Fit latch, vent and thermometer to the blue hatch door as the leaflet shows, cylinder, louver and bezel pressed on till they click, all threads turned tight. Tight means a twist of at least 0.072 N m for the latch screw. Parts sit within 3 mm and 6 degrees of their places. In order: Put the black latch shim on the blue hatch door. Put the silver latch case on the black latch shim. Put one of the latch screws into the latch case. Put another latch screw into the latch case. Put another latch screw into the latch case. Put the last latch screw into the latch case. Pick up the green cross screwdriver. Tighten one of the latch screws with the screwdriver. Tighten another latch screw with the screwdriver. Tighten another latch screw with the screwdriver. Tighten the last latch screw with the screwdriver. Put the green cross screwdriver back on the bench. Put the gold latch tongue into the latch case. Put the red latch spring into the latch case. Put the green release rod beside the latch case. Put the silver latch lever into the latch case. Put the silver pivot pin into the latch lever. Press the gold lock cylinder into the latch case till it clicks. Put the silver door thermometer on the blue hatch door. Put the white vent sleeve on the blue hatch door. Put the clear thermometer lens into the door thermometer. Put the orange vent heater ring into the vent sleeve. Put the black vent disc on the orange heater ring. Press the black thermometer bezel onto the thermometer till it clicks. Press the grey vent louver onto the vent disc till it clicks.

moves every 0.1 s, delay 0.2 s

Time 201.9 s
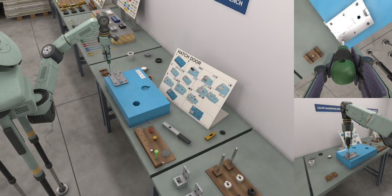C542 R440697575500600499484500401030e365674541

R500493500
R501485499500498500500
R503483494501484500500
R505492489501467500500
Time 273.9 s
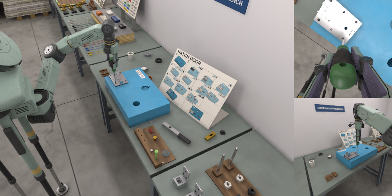C542 R450698549500600500588500452030e368674540

R499500501500520500500
R499499501500520500500
R499500501500520500500
R499500502500519500500
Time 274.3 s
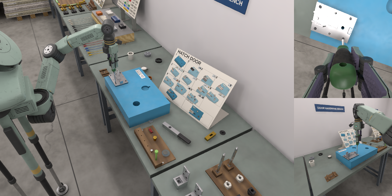C542 R450698549500600500566500425030e368674541

R499500502500520501500e501500500
R500500501500520501500e498492496
R500500501500520500500e497492496
R500499501500519499500
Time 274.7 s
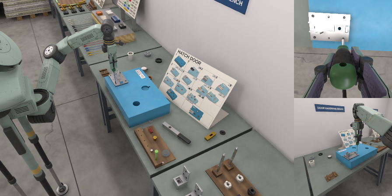C542 R450698550499600500540500409030e368673540

R500499502500519500500
R500500502500520500500
R500500501500520500500
R500500501500520500500e501500500
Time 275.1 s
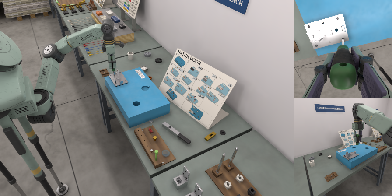C542 R450698551500600500512500401030e368674541

R500500501500520500500e498493497
R500500501500519500500
R500499501500520500500
R501500501500520500500
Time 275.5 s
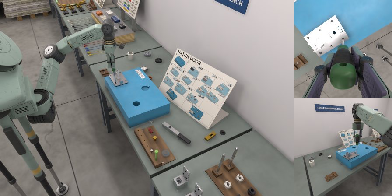C542 R450698551500600500481500402030e368673540

R501500501500519500500
R501499501500520500500
R501500501500520500500e500495498
R501500501500520500500e497490496
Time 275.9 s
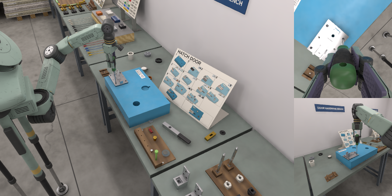C542 R450698552500600500452500412030e369675541

R500499500500520500500
R501499501500520500500
R501501501500519500500
R501500500500519500500
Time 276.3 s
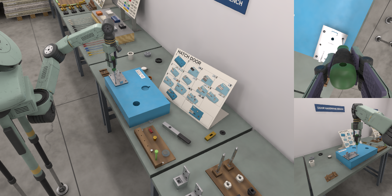C542 R450697552500600500430500428030e368673540

R501499500500520500500
R501500500500520501500e500493497
R501500500500519501500
R501499500500520500500e499497498
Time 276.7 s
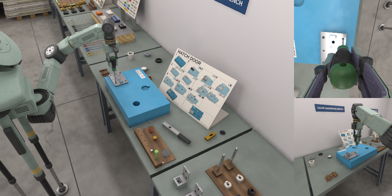C542 R451698552500600500410500456030e370674541

R501500500500520499500
R501500500500520500500
R501500500500520500500
R501500500500519500500e501500500
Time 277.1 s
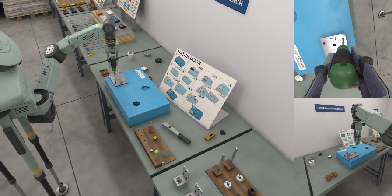C542 R451698552500600500401500485030e370674541

R501500500500520500500e498493497
R501499500500520500500
R501499500500519500500
R501500500500519500500
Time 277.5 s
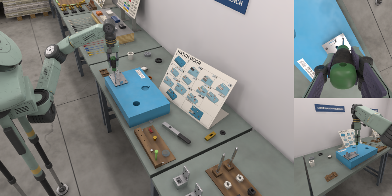C542 R452698552500600500401500516030e370673540

R501500500500520500500
R500500500500520500500
R500500500500519500500e501500500
R501500499500520500500e498492497
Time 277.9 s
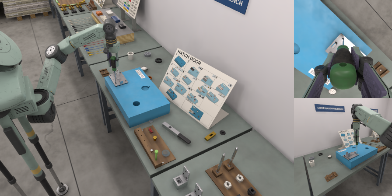C542 R452698552500600500411500545030e371675541

R501499499500519500500
R500499499500519500500e500498499
R501500500500518500500
R500500500500511500500
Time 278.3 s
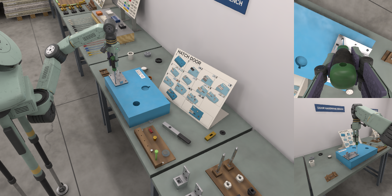C542 R452698552500600500428500569030e371674540

R500500499500504500500
hold
hold
R500494500
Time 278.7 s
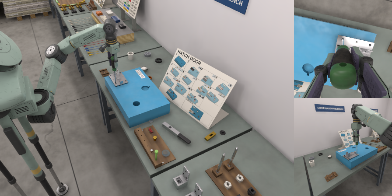C542 R452698552500600500439500579030e371674541

R500490501500496500500
R499492501500475500500
R498497501500453500500
R497500501500442500500
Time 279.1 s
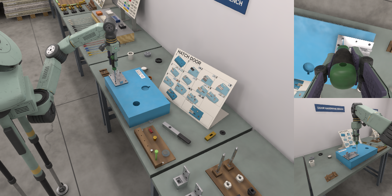C542 R452695552500600500433500575030e371672539

R498500501500442500500
R498499500500442500500e493483491
R497499500500441500500
R497499499500442500500e495494496
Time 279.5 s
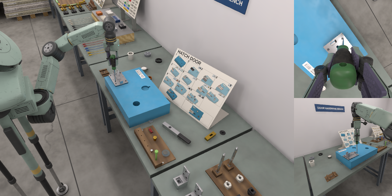C542 R452695552500600500400500498030e369666536

R498500498500442499500e497499499
R499501498500441500500e497500500
R499499497500440500500e499501501
R499499497500442500500e499500500
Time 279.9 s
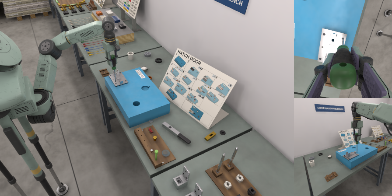C542 R450695552500600500439500420030e367664535

R500500498500443500500e500502501
R501500498500442500500e499499499
R501500498500441500500e501500500
R501499498500441500500e501501501
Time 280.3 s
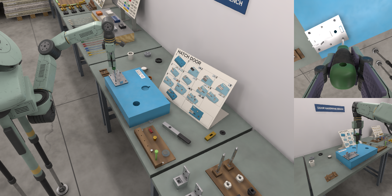C542 R450695551500600500523500403030e366664535

R502500498500442500500e502500500
R503500498500441500500e503501501
R503499499500441500500e503499499
R502499500500442500500e503501500
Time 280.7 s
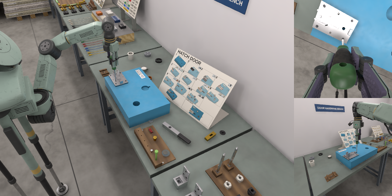C542 R451695550500600500591500458030e367664535

R502500501500441500500e502498499
R503500501500441500500e503500500
R502499501500445500500
R501500501500466500500e501497498
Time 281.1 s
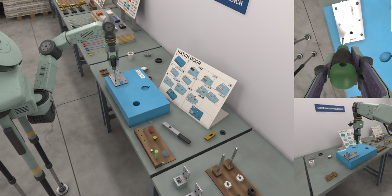C542 R452695550500600500590500544030e368664535

R500500501500488500500
R500500500
hold
R500500499
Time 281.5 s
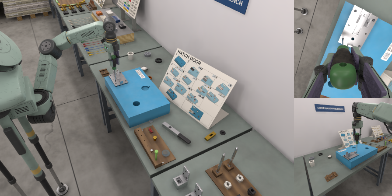C542 R453695550500600500564500577030e368663535

R501505499
R501509498
R501510498
R500508499501503500500
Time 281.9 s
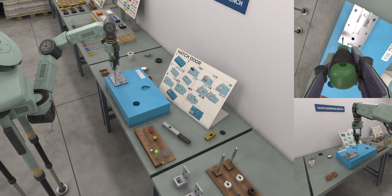C542 R453696550500600500564500577030e368663535

R499505499500522500500
R498504499500542501500
R497504499499552501500
R496504499499554501500
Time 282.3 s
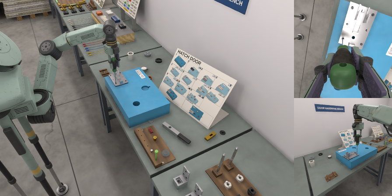C542 R453698549500600501579499561030e367665536

R496503500499554501500
R496503501500553501500
R496503502499553501500
R496503503499553501500e498506503
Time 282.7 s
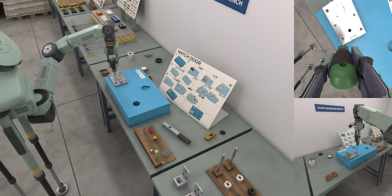C542 R451699549500600501597500475030e368673540

R497503503500554501500e498504502
R498504503500554501500e498500500
R499503504500554501500e500501500
R500503505500554501500e500500500
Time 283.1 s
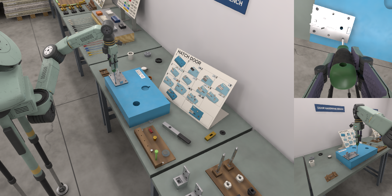C542 R450699550500600501549500413030e367674541

R501503504500554501500e501500500
R501504503500553501500e501502501
R502504503500554500500e500500500
R502504503499549500500e501502501
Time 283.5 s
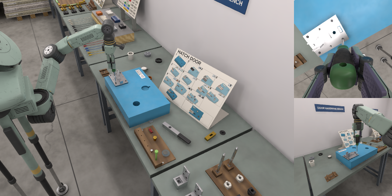C542 R450699551500600501471501404030e368674541

R502504502499531500500
hold
R500503500500502500500
hold
